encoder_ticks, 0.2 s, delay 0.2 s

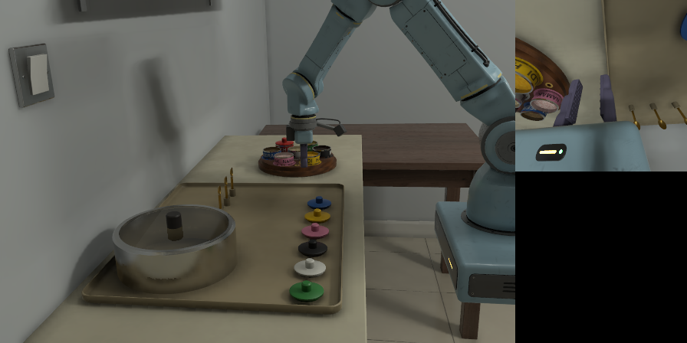R joints 9 32 -17 112 4 44 -54, 497 -173 70, 1 1 -100, -11 99 1, 29. Torso joints 527. Base. Camera 369 1107 457, 18 -94 -30, -98 -18 -5
2153,2413,1857,3317,2091,2554,1439,29,527,0,0,2048

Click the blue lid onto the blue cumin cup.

2028,2366,1863,3447,2127,2455,1569,29,527,0,0,2048
